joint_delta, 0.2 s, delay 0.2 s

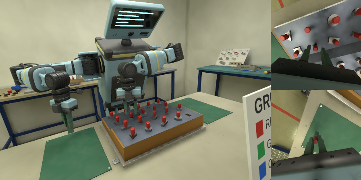R joints 115 94 -94 131 -92 87 -92, 327 -425 70, 1 0 -100, 77 63 1, 15. L joints 124 -11 -100 80 -79 80 -121, 408 -144 83, 0 1 -100, 51 86 1, 34. Torso joints 424. Base. Camera 965 -391 378, -86 43 -29, 47 88 -7

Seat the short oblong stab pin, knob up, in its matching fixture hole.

R550397584496593598475496 L547598517602529514551500 B500500500
